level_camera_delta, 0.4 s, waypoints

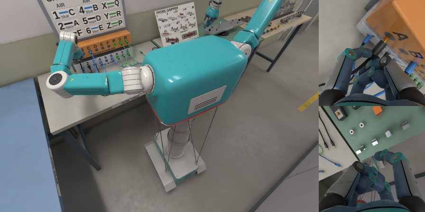R 335 481 1102, -14 98 13, 72 20 -66, 0, tips 0 18 95, 15 0 123, 0 -16 67, -15 0 123. L -520 597 860, -26 87 42, -47 -50 73, 0, tips 0 -18 95, 9 0 121, 0 16 67, -9 0 121. Base. Camera 1597, 1 78 62, 100 -1 0

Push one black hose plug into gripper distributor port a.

R500500500t500506489i500500500m500500509r500500500 L498496506t500494490i488500493m500501509r511500494 B500500500
